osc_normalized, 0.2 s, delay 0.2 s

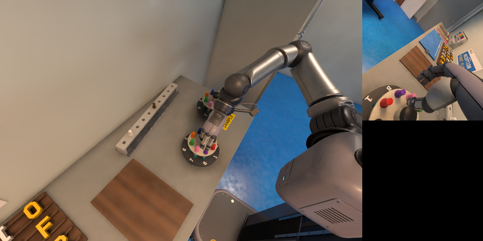R 355 16 159, 1 5 -100, 3 100 5, 37, tips 12 15 105, 20 65 106, 5 65 106, -8 34 55. Base. Camera 304 323 630, 30 -54 -79, -82 -57 8

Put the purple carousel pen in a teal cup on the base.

[0.061, -0.056, 0.143, -0.025, 0.001, -0.181, -0.31, 0.000, 0.000, 0.000, 0.000, 0.000, 0.000, 0.000, 0.000, 0.000, 0.000, 0.000, 0.000, 0.000, 0.000, 0.000]
